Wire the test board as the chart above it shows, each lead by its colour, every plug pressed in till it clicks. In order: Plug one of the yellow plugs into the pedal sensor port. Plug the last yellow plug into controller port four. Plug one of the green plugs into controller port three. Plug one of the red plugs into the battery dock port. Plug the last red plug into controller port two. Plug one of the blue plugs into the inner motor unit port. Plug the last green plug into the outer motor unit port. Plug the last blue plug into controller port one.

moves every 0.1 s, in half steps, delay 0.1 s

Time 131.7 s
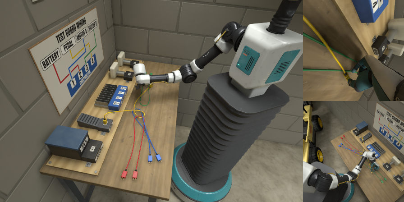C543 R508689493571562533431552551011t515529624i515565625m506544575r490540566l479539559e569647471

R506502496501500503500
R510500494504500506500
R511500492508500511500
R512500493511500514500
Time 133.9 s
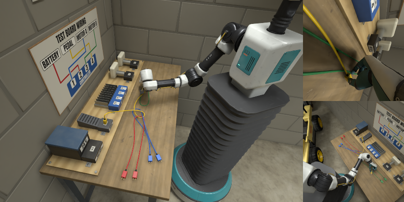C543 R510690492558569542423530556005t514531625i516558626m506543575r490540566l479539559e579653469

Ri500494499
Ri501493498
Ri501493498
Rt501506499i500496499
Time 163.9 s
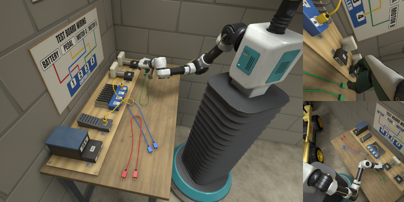C543 R497670509498582558406479527020t515522624i515571626m507543574r490540566l479539559e595649498

R514534544519466465500
R509532546515474472500
R505530545510482483500
R504524533504492491500
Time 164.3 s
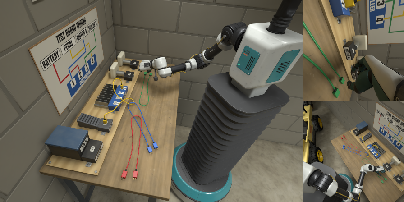C543 R500678520502573568400499504020t515522624i515571626m507543574r490540566l479539559e599643509

R502518523
R502510510
R500504504
hold
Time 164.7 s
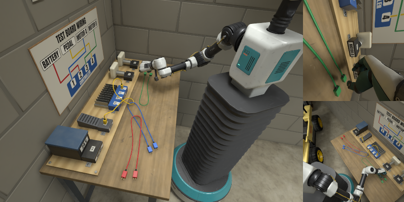C543 R500681523502573568400500503020t515522624i515571626m507543574r490540566l479539559e600641511

hold
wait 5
R499498497
hold
R499498497
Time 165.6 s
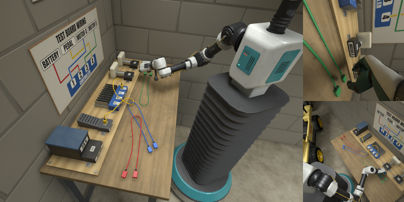C543 R500681523502573568400500503020t515522624i515571626m507543574r490540566l479539559e600641511

hold
hold
R502510505500502500500t500503499i500497499
R502522514500506500500t501509498i501491498m500500498r500500498l500500499
R502530523500508500500t500503499i500496499m499500500r499500500l501500500
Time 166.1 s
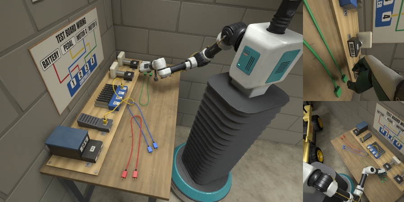C543 R500683524503573568400500504018t515524624i515570625m507543574r490540566l479539559e600642511

R502530528500508500500t501507499i501493499m500500498r500500498l500500498
R503528526t499496501i499504501m500500501r500500501l500500501
R503524521t500503500i500498500m500500499r501500500l500501500
R502514514t499496501i499505501m500500501r500500502l500500501
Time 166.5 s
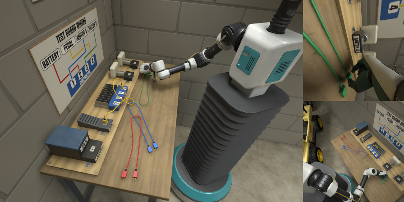C543 R500689529506573568400500509012t515528623i516566625m506543573r490540565l478539559e599642510

R501510507m500500501r500500501
Ri499503501
R501502498
hold
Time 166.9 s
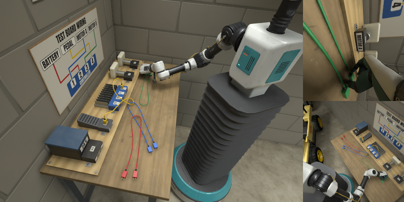C543 R500692531506573568400500509016t515525624i515569625m506543574r490540566l478539559e600643510

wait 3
R500498500
hold
R502498501
Ri500500499
hold
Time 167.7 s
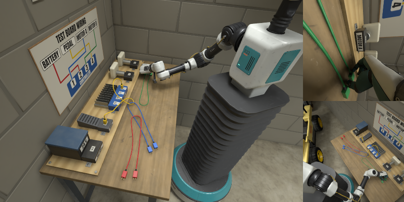C543 R501692531506573568400500509016t515525624i515569626m506543574r490540566l478539559e600642510

hold
hold
Rt500504500i500497500
Ri500497501
hold
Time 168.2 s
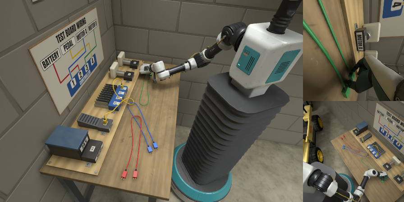C543 R501692531506573568400500509013t514528624i515568625m506543574r490540566l478539559e600642510

Rt500503500i500496500
Rt501503501i501494500
Ri501494500
Rt501504500i501494500
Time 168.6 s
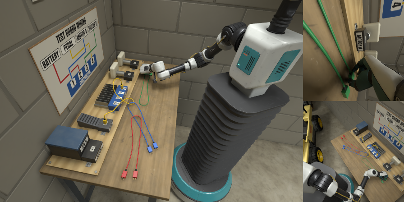C543 R501692531506573568400500509009t515530625i515565626m506543574r490540566l478539559e600642510

Rt500506500i500497500
R501500498t501505498i501494498
Rt501510497i502488496m500500498r500500498l501500498
Rt502515495i503482494m500500497r500500497
Rt502516495i503482494l501501497
Rm500500497r500500497
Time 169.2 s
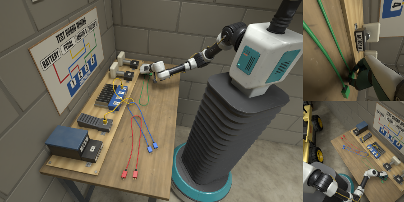C543 R501692531506573568400500509005t515532624i515562626m507544572r490540563l479540557e600642510

Rm500500497r500500497l501500498
Rt502516495m500500497l500500498
Rm500500497r500500497l500500498
hold
R502496496m500500497r500501497l500501498
R502476492501502503500
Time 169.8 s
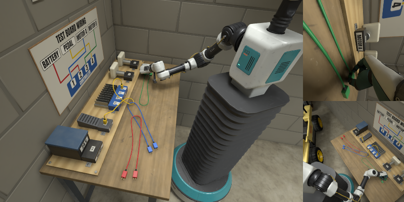C543 R501692531506573568400500509006t515532624i515562626m507544568r490540560l479540554e600642510

R501452483499504506500t501514496i502486496m500500497r500501498l500501498
R500428458496512518500t501509497i502491497m500500497r500501498l500501498
R500420434491520529500t501508498i501492498m500501498
R497416428488526534500r499502499
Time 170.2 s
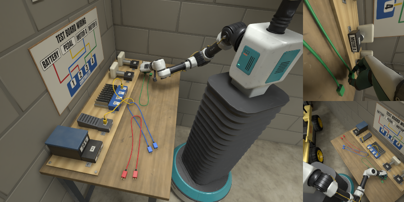C543 R501684528504574567401495512006t515532624i515562626m507544564r490541557l478541552e600641512

R489418439488528534500t501510497i501489497
R479420455486532533500t501512496i502487496
R472422465483532532500t501513496i502486496
R464420474481534531500t501508498i501491497m500500499
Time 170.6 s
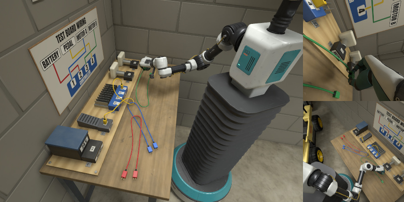C543 R499669516498580560409474532006t515532624i515562626m507545563r490543556l478542551e597646505

R457420478480534528500m499500500
R450422485479534526500
R443420489476532522500i501492498m500500501l500500501
R439422493473532520500r500500501
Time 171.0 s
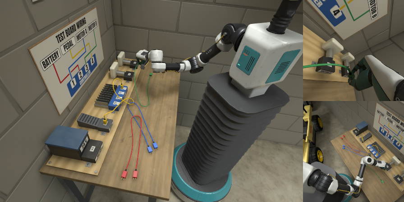C543 R489652511494588547428463559007t515531624i515562625m506545563r490543556l478542551e579645494

R436422494471532519500
R434426495469532519500
R435432492467530518500
R438444486467528518500
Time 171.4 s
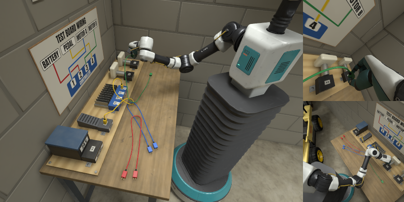C543 R477639509491594532445469577007t515532624i515562626m507545564r490543557l478542552e565639488

R441454479466528520500
R448474464469528523500t501509498
R453492449472530527500t501508498r500500499
R465520428477530529500l501500500
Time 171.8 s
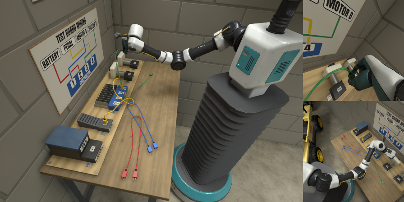C543 R463631503481598510468484593007t515532624i515562626m507545564r490543557l478542552e549628476

R478538412485530533500
R494556400490528535500
R509566396494526537500
R528570398494524537500
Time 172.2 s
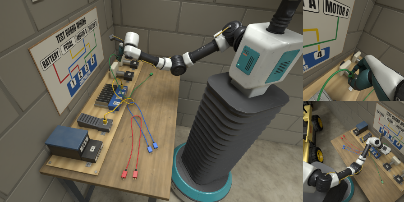C543 R458640486461592505490490599007t515532624i515562626m507545564r490543557l478542552e553635461

R545570400495524539500
R560566407495522539500
R568560413493522539500t502509498
R568552426493518534500t501508498
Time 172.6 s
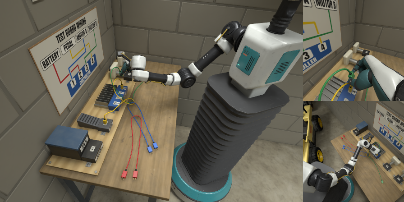C543 R464652469442581509507493600007t515532624i515562626m507545564r490543557l478542552e564644451

R557542445495516529500
R531534468498510519500t501508498
R503528484498506510500
R486518496
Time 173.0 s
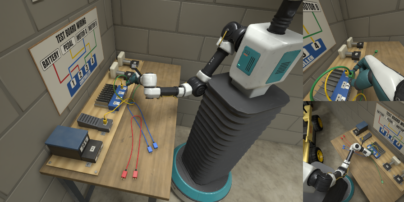C543 R475661457429569514518499598007t515532625i515562626m507545564r490543557l478542552e579651443

R483512499499500502500m500500501
R489504499
R496500500
hold
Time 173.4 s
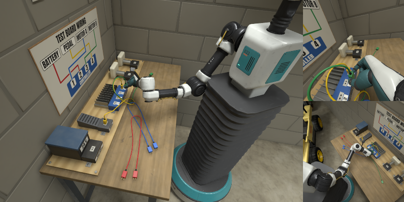C543 R472664457427567514519500598007t515532625i515562626m507545564r490543557l478542552e577650443

hold
hold
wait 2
R504494497
hold
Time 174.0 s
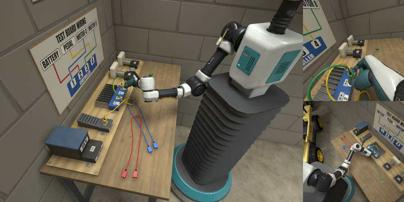C543 R471664457427567514519500598007t515532625i515562626m507545564r490543557l478542552e577650443

hold
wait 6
R488502503
R470508503501500503500
R458516504
